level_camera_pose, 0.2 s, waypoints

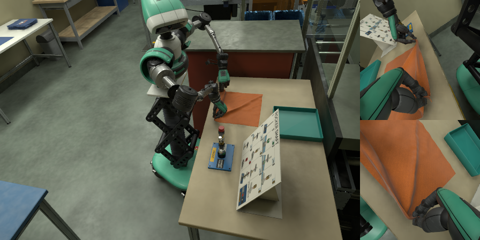R 103 1028 1171, -39 92 -1, 92 39 1, 0, tips 15 36 126, 23 49 125, 8 49 126, -10 43 56, -22 42 51. L 169 1025 1438, 0 100 0, 6 0 100, 0, tips 15 -37 125, 23 -50 126, 7 -51 125, -10 -43 56, -22 -41 51. Base. Camera 1922, -8 66 75, 99 12 0
R526757543461592499592539501000t500500500i500500500m500500500r500500500l500500500 L542756609500600500506500600000t500500500i500500500m500500500r500500500l500500500 B500500500

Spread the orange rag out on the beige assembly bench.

R525761543462592499592538501000t502525491i497491496m497490494 L541760610500600500506500600000t502478492i498509496m499509495l501501501
